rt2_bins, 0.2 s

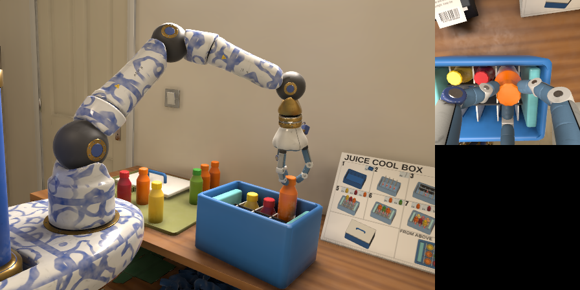R 476 -330 231, 17 -4 -99, -60 -80 -7, 27, tips 0 -20 145, 20 12 146, -18 11 146. Base. Camera -398 -620 493, 84 51 -20, 53 -85 6

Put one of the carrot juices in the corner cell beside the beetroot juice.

0 128 127 104 128 128 128 233 128 128 128 128 128 128 128 128 128 128 128 128
